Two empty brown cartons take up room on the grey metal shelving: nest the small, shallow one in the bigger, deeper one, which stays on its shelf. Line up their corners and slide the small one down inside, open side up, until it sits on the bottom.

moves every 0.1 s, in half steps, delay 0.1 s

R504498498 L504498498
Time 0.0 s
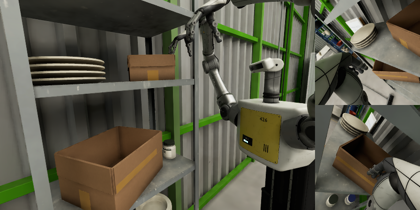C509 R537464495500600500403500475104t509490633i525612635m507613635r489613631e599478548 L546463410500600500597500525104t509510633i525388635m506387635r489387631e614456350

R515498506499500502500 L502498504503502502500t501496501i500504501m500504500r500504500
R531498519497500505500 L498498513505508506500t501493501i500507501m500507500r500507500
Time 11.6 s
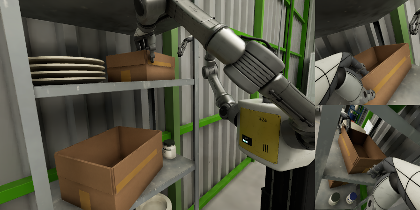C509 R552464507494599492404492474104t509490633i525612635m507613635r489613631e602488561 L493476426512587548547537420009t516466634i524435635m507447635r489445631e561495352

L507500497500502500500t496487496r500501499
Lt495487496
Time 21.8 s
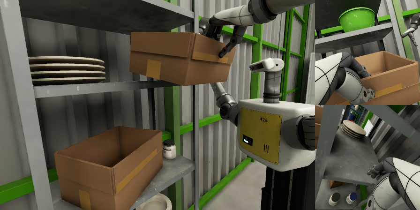C509 R553463507494599492404492474104t509490633i525612635m507613635r489613631e602488561 L549482371492571570562558448005t516465634i525442636m506445635r489446631e628516286

L515592457486492485500t499481494e557516491
L501604481484490484500t499481494e542510495
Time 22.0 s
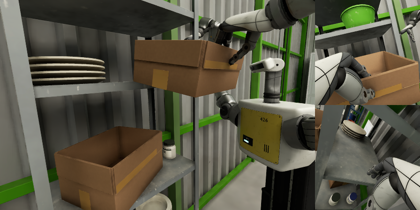C509 R553463506494599492404492474104t509490633i525612635m507613635r489613631e602488561 L552491364493574567566554447006t516465634i525442635m506445635r489445631e635518285

L487608501483490486500t499481494e524508497
L477604516485488487500t498481494e504508498
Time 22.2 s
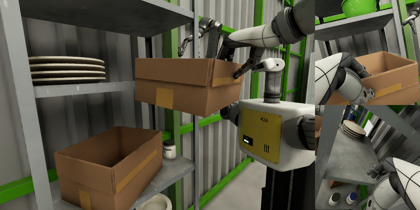C509 R553463506494599492404492474104t509490633i525612635m507613635r489613631e602488561 L551499363495577564570548447006t516465634i525442636m506445635r489445631e637518285

L461592534488486489500t498481494e480506498
L446574550493486495500t498481493
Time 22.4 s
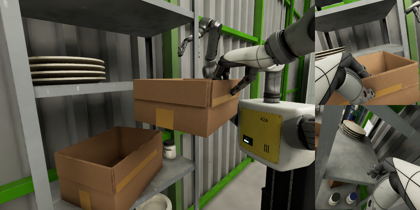C509 R553463507494599492404492474104t509490633i525612635m507613635r489613631e602488561 L549510364497580559574542447006t516465634i525442636m506445635r489445631e638519285

L432550565500484503500t498481493
L424530574505484506500t498481493
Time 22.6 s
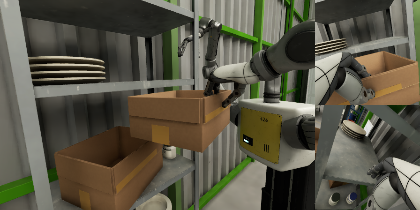C509 R553463506494599492404492474104t509490633i525612635m507613635r489613631e602488561 L544519368496582557578538450006t516465634i525442636m506444635r489445631e634520285

L422516580509486509500t498481494
L419510580509486509500t498481494
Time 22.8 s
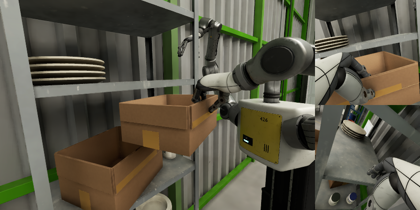C509 R552463506494599492404492474104t509490633i525612635m507613635r489613631e602488561 L533523377491581558580540456005t516465634i525442636m506445635r489445631e621521286

L420506579508488510500t498481494e407494525
L418504575508488513500t498481494e407500528
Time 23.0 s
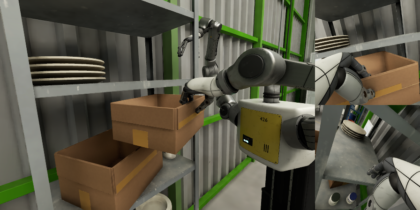C509 R552463507494599492404492474104t509490633i525612635m507613635r489613631e602488561 L525525385487579559581543460006t516465634i525442636m506445635r489445631e612520288

L421504567507492515500t498481494
L429506555505494513500t498481493
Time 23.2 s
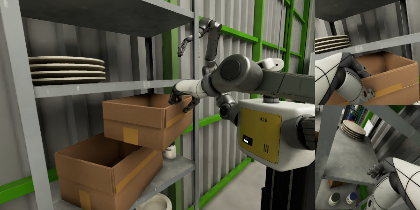C509 R552463507494599492404492474104t509490633i525612635m507613635r489613631e602488561 L518525391484578560581545463006t516465634i525442635m506444635r489445631e607520290

L442506540505496511500t498481493
L457504526506496509500t497481493
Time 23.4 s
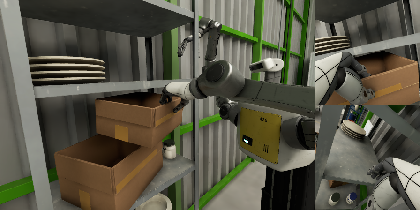C509 R552463507494599492404492474104t509490633i525612635m507613635r489613631e602488561 L510526397480577561580549465005t516465634i525442635m506444635r489445631e598522293

L479500512t497481494i497512495
Lt497481494
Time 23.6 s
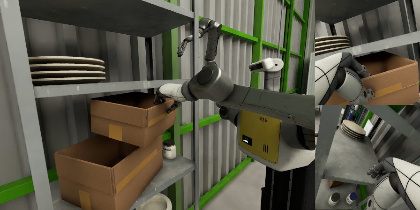C509 R552464507494599492404492474104t509490633i525612635m507613635r489613631e602488561 L505527400477575562579551466005t516465634i525442636m506444635r489445631e593525295

Lt497481494
L506496499500500503500t497481494
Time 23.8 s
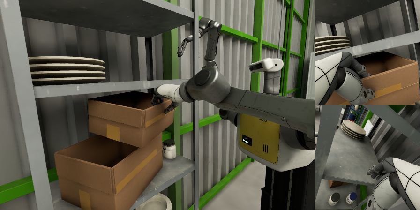C509 R552464507494599492404492474104t509490633i525612635m507613635r489613631e602488561 L504527401476575562579552467006t516465634i524442636m506445635r489446631e592526295

L499498502t497481494r500501500
L481506509499502504500t497481493
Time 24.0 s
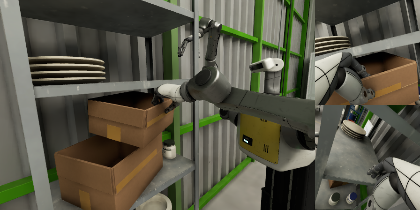C509 R553463507494599492404492474104t509490633i525612635m507613635r489613631e602488561 L505527401476575562578553467006t516465634i524442636m506445635r489446631e591526295

L464514516498504506500t497481493
L446524525500504507500t496481493r500502499
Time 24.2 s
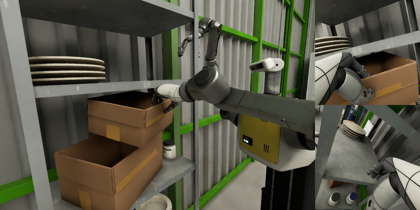C509 R553463507494599492404492474104t509490633i525612635m507613635r489613631e602488561 L503527401476575562578553467006t516465634i524442636m506445635r489446631e590526296

L434532532t496481493
L429540535t496481494
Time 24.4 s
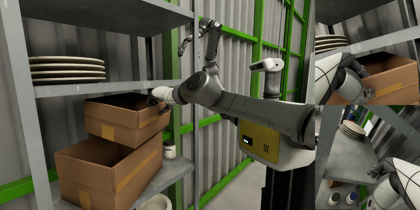C509 R552463507494599492404492474104t509490633i525612635m507613635r489613631e602488561 L497530404475574562576554465005t516465634i524442636m506445635r489446631e585529298

L430544534t496481494
L438550530500500497500t496481494i499512495
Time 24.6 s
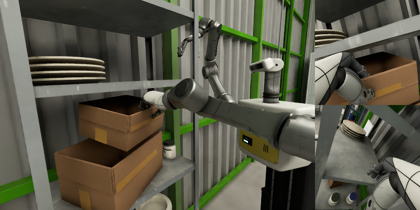C509 R552464507494599492404492474104t509490633i525612635m507613635r489613631e602488561 L488535409475574562576555465006t516465634i524442636m506445635r489446631e575534305

L447554524497500490500t496481493
L457556519493500485500t496481493e464492538
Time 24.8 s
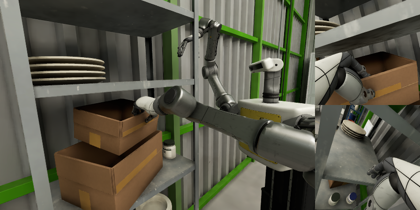C509 R552464507494599492404492474104t509490633i525612635m507613635r489613631e602488561 L481541412477575562577553464006t516465634i525442635m506445635r489446631e571535309

L467556516491498484500t496481493i498511495e465486539
L475552512490498483500t495481493e471488534
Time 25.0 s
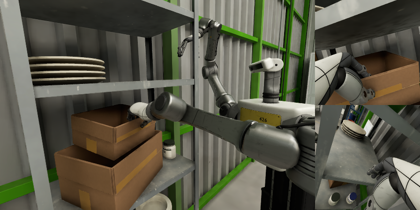C509 R552464507494599492404492474104t509490633i525612635m507613635r489613631e602489561 L477547414482578560580547463006t516465634i525443635m506445635r489446631e568534312

L480550508491498481500t495481494
L484548506489500480500t495481494
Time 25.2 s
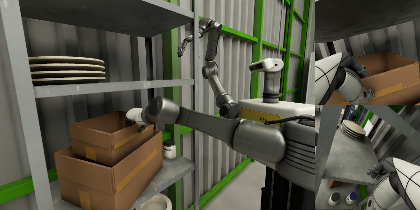C509 R552463507494599492404492474104t509490633i525612635m507613635r489613631e602488561 L475552415485580558582542462005t516465634i525443635m506445635r489445631e566533314

L487548505489500480500t495481494
L488546504491498481500t495481494
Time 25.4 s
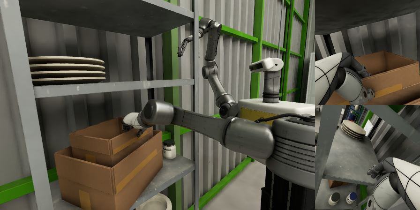C509 R552464507494599492404492474104t509490633i525612635m507613635r489613631e602488561 L473557416492583555585535460005t516465634i526443635m506445635r489445631e564533317

L490544503491498481500t495481494
L492544504491500481500t495481494
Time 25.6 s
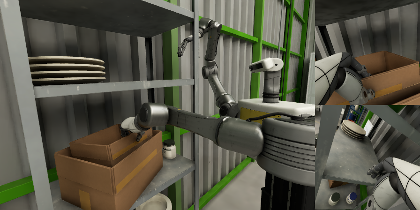C509 R552464507494599492404492474104t509490633i525612635m507613635r489613631e602488561 L472563416498585552587527460006t516465634i526443635m506445635r489445631e561533320

L493544503489500480500t495481494
L493546503489500480500t495481494
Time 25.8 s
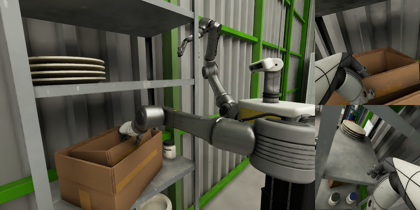C509 R552464507494599492404492474104t509490633i525612635m507613635r489613631e602488561 L471567416504587549589519459006t516465634i526443635m506445635r489445631e559534323

L493546503488502482500t495481494
L493550503487504484500t495481493
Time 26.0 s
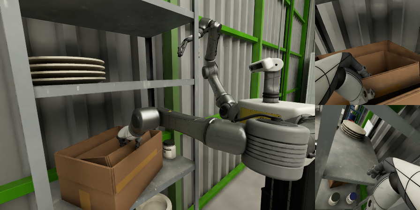C509 R552464507494599492404492474104t509490633i525612635m507613635r489613631e602488561 L470572417510588546590511458005t516465634i526443635m506445635r489445631e557535327

L495550504486506485500t495481493e472510547
L496546502488506486500t495481493i497510496m500503499
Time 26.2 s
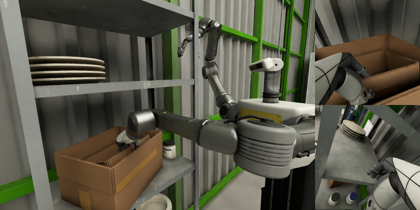C509 R552464507494599492404492474104t509490633i525612635m507613635r489613631e602488561 L469578417517589542590503457005t516465634i526443635m506445635r489445631e554536330

L496542502491504489500t495481493
L497538500492504490500t495480493i498507497
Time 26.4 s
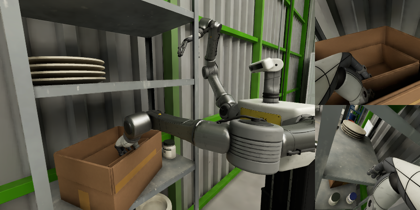C509 R552463507494599492404492474104t509490633i525612635m507613635r489613631e602488561 L469584417524590536589495454005t516466634i525445634m506445635r489446631e551538336

L499534502492504490500t495480493
L497526500494506491500t495479493i499506498
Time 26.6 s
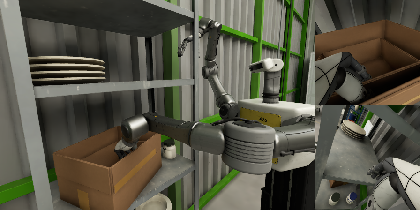C509 R552463507494599492404492474104t509490633i525612635m507613635r489613631e602488561 L468588418528590534588491453005t516466634i524445634m506445635r489446631e550540339

L497522500496506492500t495479493i499505498
L500520500496504492500t494479492
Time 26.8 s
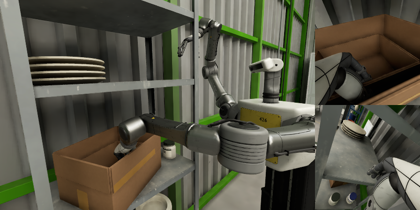C509 R552463507494599492404492474104t509490633i525612635m507613635r489613631e602488561 L468591418531590532586487451005t516466634i524446634m506445635r489446631e548541342

L501518498496504495500t494479492
L503510500498502496500t494479492
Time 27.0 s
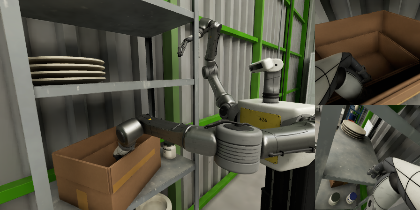C509 R552464507494599492404492474104t509490633i525612635m507613635r489613631e602488561 L468593418534589530585484450005t516466634i524446634m506445635r489446631e547542344

Lt494479492
Lt494478492
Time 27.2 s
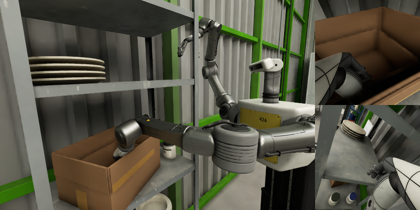C509 R552464507494599492404492474104t509490633i525612635m507613635r489613631e602488561 L467594418535589529585483450005t516466634i524446634m506445635r489446630e547543344

Lt494478492i499504499
Lt494478492
Lt494478492
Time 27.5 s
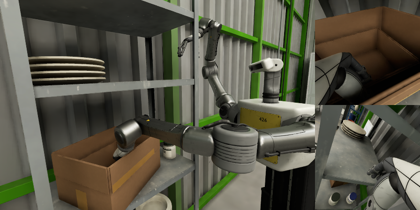C509 R552463507494599492404492474104t509490633i525612635m507613635r489613631e602488561 L468594418535589529585483450005t516466634i524446634m506445635r489446630e547543344

L503498500t494478492
L503498502t494478492
Lt494478492
Lt494478492
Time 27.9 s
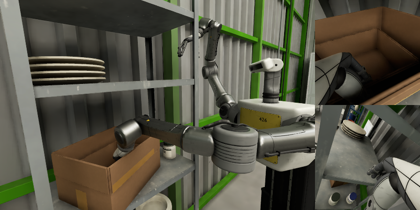C509 R552463507494599492404492474104t509490633i525612635m507613635r489613631e602488561 L467594418535589529585483450005t516466634i524446634m506445635r489446630e547543345

Lt494478492i500504498
Lt494478492
Lt497489497i500502499m500501500r500501500
Lt500501500i499500500m500501500r500501500
Lm500499500r500499500
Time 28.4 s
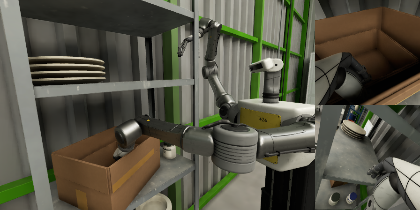C509 R552464507494599492404492474104t509490633i525612635m507613635r489613631e602488561 L467594418535589529585483450005t516467634i525446634m506445635r489446631e547543345

Li499499501
Lt500499500i500498501m500498500r500498500
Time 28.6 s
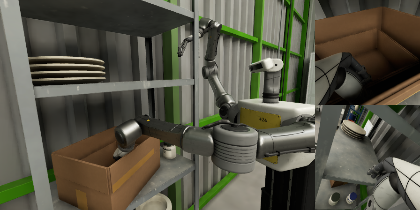C509 R552464507494599492404492474104t509490633i525612635m507613635r489613631e602488561 L467594418535589529585483450008t515469634i524445634m506445635r489446631e547543345

Lt500500499i500498500m500498500r500498500
Lt500503499i500496499m500496500r500496500
Lt499504499r500496500
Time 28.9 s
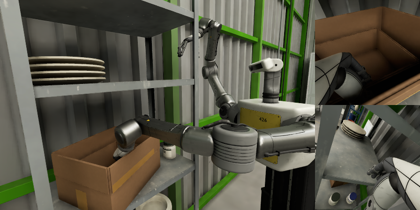C509 R552464507494599492404492474104t509490633i525612635m507613635r489613631e602488561 L467594418535589529585483450009t515469634i524444635m506444635r489445631e547543345

Li500497500
Lt500499500i501494501m500495500r500495500
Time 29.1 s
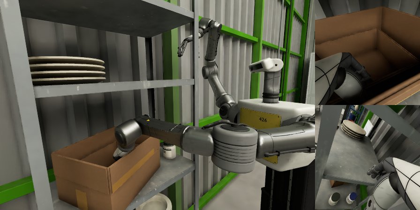C509 R552463507494599492404492474104t509490633i525612635m507613635r489613631e602488561 L467594418535589529585483450015t515472633i524441634m506441635r489441631e547543345

L504488498t501496501i501494501m500494500r500493501
L504472498500502503500t501495501
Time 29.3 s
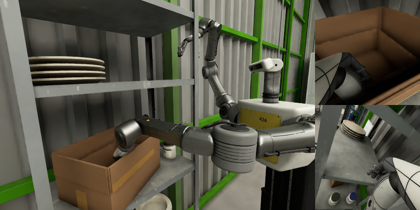C509 R552464507494599492404492474104t509490633i525612635m507613635r489613631e602488561 L467594418535589529585483450018t515472633i524438635m506438635r489439630e547542345

L505456496502502504500t501495501m500497501r500496501e503476500
L505448496504500505500r500498500
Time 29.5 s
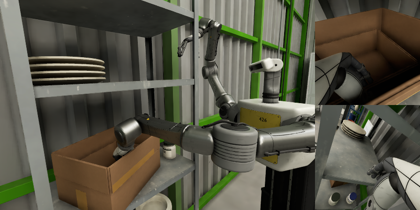C509 R552464507494599492404492474104t509490633i525612635m507613635r489613631e602488561 L467592418535589529585483450018t515470634i525435635m506435635r489435631e547542345

L505444496503500507500t501496499
L507446497503500507500t501497500
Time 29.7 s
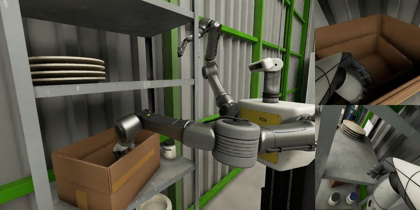C509 R552463507494599492404492474104t509490633i525612635m507613635r489613631e602488561 L467587418533589530585485449017t516467635i525435635m506434635r489434632e548538343

L508440496504500508500
L509434494506500509500i500499500
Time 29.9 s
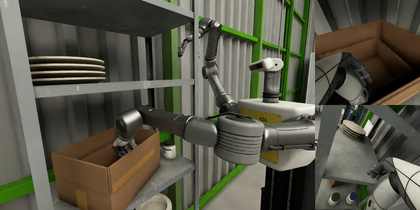C509 R552464507494599492404492474104t509490633i525612635m507613635r489613631e602488561 L468581418531590531585488449015t516465634i525435635m506434636r489433631e549536342

L512428494506500512500
L519422491505500513500t500501500e517466475
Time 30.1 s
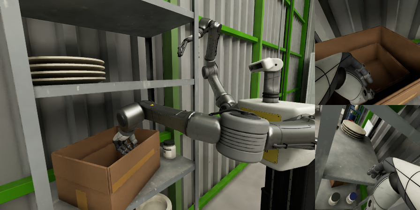C509 R552464507494599492404492474104t509490633i525612635m507613635r489613631e602488561 L468575418528590532585491449014t516465635i525434635m506434636r489433631e550534340

L517438493505500511500e515470481
L513466495
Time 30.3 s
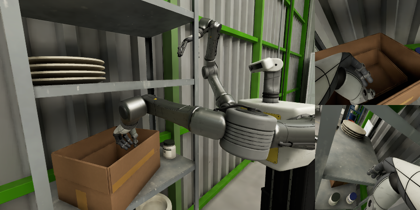C509 R552464507494599492404492474104t509490633i525612635m507613635r489613631e602488561 L469567417524591534586496449015t516465635i525434635m506434636r489433631e552530337

hold
hold
